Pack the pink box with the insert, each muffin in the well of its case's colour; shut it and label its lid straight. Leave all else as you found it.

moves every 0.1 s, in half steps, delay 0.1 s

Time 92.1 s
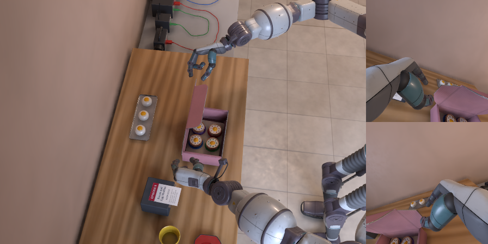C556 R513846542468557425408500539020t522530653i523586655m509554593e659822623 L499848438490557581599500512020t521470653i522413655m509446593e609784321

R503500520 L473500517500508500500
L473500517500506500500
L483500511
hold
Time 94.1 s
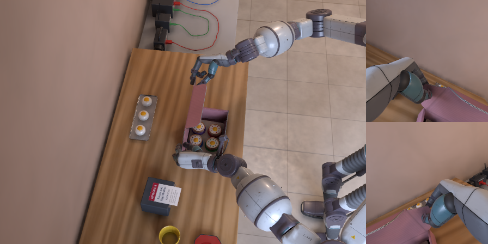C556 R511846532447557437424500565002t521540653i525571655m509554593e656839611 L497848454473557578594499534000t521456654i525432656m509446593e604802329

R523504485498546504500t500504500i500497500e491566442 L526504505502454502500t501493497i501508497m500500498
R525500481498554506500t500504500i500500499e484576427 L532502506504446504500t502486495i503515494m500501496
R525504479496556508500t500504500e477580413 L531504510506444506500t503481493i503518493
R523502477496556508500t501502499i501494498m500500499e471574407 L529502513506446508500m500500496
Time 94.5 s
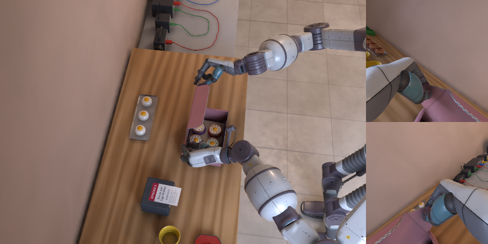C556 R515846531428554456448500585000t521545653i524570655m509554593e655851602 L502848454449555566579499561000t520455653i526435654m509446590e604811333

R521506477497548510500t501507498i502486497m500500497e473564413 L525504515507452510500m500500496e475568565
R519504475497540512500t502513495i503479493m500499496e480552423 L525502517509460512500i503515494m500500496e489578563
R517506475499526514500t503516495i504480493m500499496 L527506519509474514500t505484495m500500496e503576550
R517502473499514516500t503518494i503483494m500500496 L525502519509486516500e512562533
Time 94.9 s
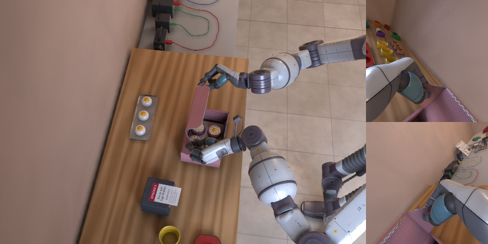C556 R518847528415548478476501597000t521545653i525565654m509554590e651864586 L506849456428547551558499582000t520453652i526436654m509446586e600824344

R515504473499506516500m500500496 L523504521507494514500m500500496e515550523
R512506469497502514500t503515495m500500496 L523506525507498514500e515548521
R506504470497500512500m500500496 L520504529507500512500m500500496e513544521
R504506468499498510500 L516506529507500510500e513542523
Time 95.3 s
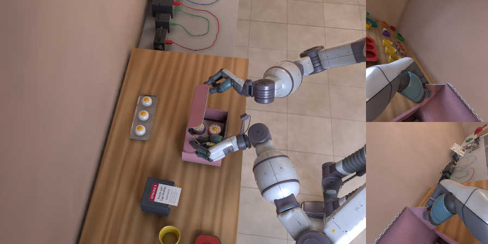C556 R521847522409538482480500598000t521548652i525565655m509554584e653869579 L510849460422537550554500584000t521453652i526435655m509446581e604837350

R500502470499498510500i503483493m500500496 L512502529504502508500m500499498e511538523
R499502472498498508500 L510502530504502506500e511534523
R501508474498498506500 L511508525502502506500e513536521
R503504474500498506500m500501498 L513504523502502506500e515534519
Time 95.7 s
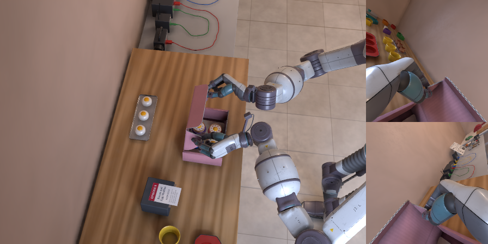C556 R521847518407532482481500598000t522546653i525566655m509554581e653871576 L512849464420532550553499585000t523454653i526434655m509445579e606844354

R511512475500498504500 L521512521502504504500e521536513
R517514477498496504500 L525514517504504504500e526536509
R523522479498496504500 L531522512502504506500e536542506
R529528480500496504500 L535528510502504504500e548550503
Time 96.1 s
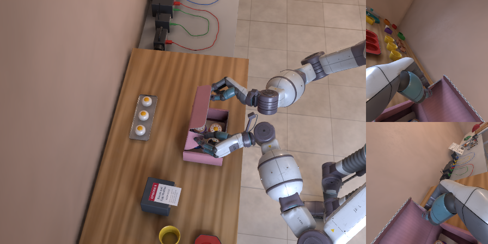C556 R524849516406529482482500598000t523546653i525568656m509555579e655873575 L515850465419529550552499585000t523453653i526432656m509445579e610849356

R533536482500496504500 L538538508502506504500e558556503
R533542482498494504500 L536544506502506504500t501486495i502521492m500499500e564556503
R529548484498494504500 L534550504502506504500e566554503
R525550489498494504500 L530552502502506502500e566550505
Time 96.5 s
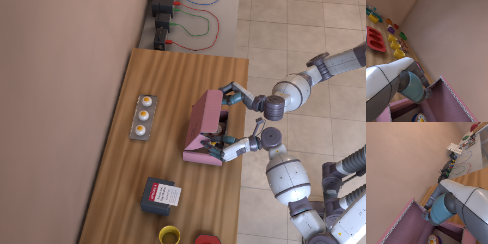C556 R531854514405525483482500598000t522546653i525569656m509555579e662875575 L522856464418525551552500585000t523453653i525431656m509445579e620859356

R520550493 L524554501502504502500e566548505
R516548495500496502500 L518550499502504502500e565544509
R512542497500496502500 L512544499502504502500e554534507
R508538500 L508540498e544526504
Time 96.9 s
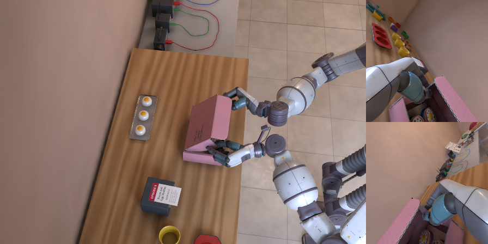C556 R536864514404521482482499598000t522547653i525568656m509555579e670878577 L527866462417522551553500585000t523453652i525432655m509444579e636870358

R504530502498496500500 L504532498502504500500e534518502
R502528502 L502530498502504500500e530516502
R500516500500496500500 Le518510501
R498510498 L498512504
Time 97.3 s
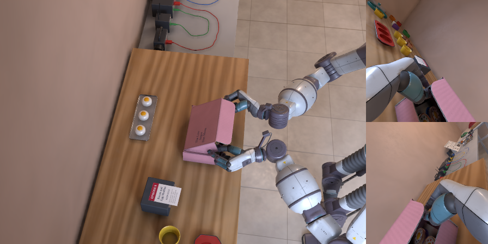C556 R537868515404520482481500598000t521547653i525567655m509555579e673878577 L528870461417520552553500585000t522453652i525433655m509444579e641873358

hold
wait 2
R498504496t501508497i501489496 Lt501487496i503518493
R500504496t500501500i500499500 Lt501489496i503516494
Rt500499500i500501500 L498506506t501490497i503514495
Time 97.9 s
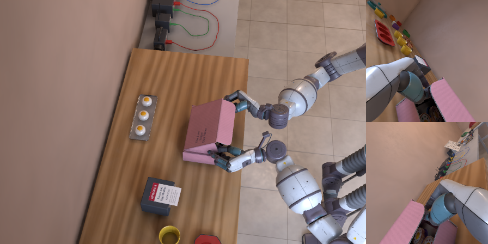C556 R537868515404520481481500598000t521546653i525567655m509555579e673878578 L528870460417520552553500585000t522453652i525433655m509444579e642874359

Lt500491497i502513495
Rt500499500i500500499 Lt500491498
Ri500500499 Lt500492498i501512496
Rt500496500i500503500
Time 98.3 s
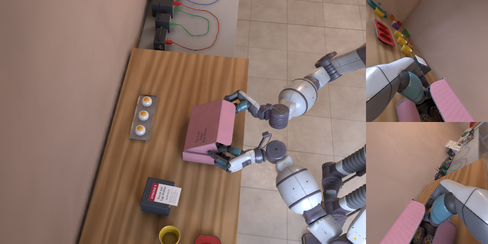C556 R538868515404520481480500598000t521545653i525570656m509555579e673878578 L528870460417520552553499585000t522454653i525434655m509444579e642874359

R500502498t500492500i499510499m500499506
R512502497t500489500i498514498m500498509 Lt501492498
R530502494t500487500i497517497m500500510
R552504491t500487500i498513499e534502506 Li502511496
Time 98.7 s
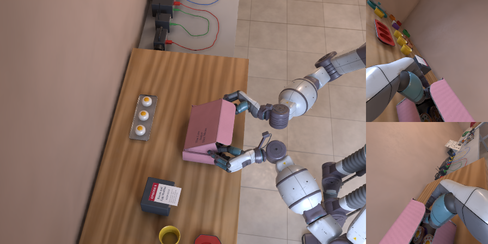C556 R539869514404521480480500598011t521536653i524581654m509553586e675878578 L527870461417520552553499585000t522455653i525434655m509444579e642874359

R564502495500498498500t500487500i498509501m499501504e543496516
R554494527500492492500t500488500i499507501m499500503e545470558
R536484566499482486500t500489500i499507501e541438602
R517476601499476480500t501494500e551412626
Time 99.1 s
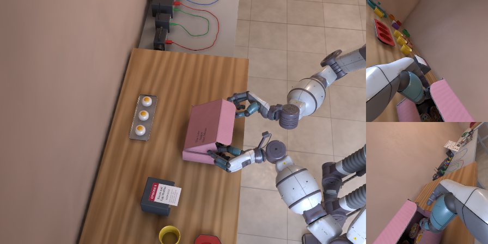C556 R550868516406524477477500597033t521521653i522594654m508554592e683873589 L528870461417520552553499585000t522455653i525434655m509444579e642874359

R504474608499470474500t500498500e560410615
R479464587496466470500t500501500i500501500e531408598
R455464556496460466500e483398593
R431460530498460464500e436394581
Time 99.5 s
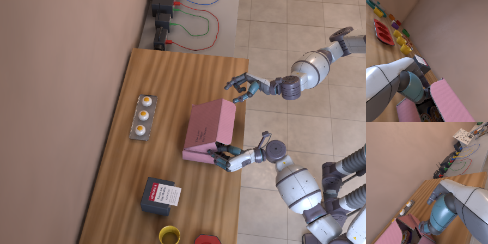C556 R550865533416537461460506591039t521517653i521598655m508554592e691859605 L528870461417520553554499584000t522455653i525434655m509444579e642874359

R421466516498460464500e421416554
R414466509498458462500e415452521
R412466507498456462500e409480493
R408460503498456462500e392496472
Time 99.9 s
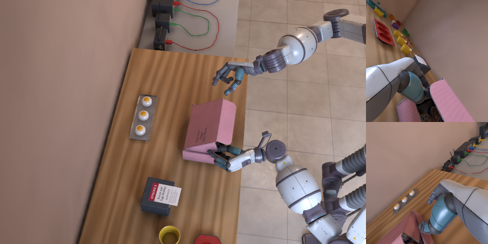C556 R537858536441553440440520577038t521518653i521598654m508554592e677844616 L528870461417520552553499585000t522455653i525434655m509444579e642874359

R404464499498456462500e373510447
R407472485498454460500e356508433
R414484464496454460500e350486432
R425496442496454462500
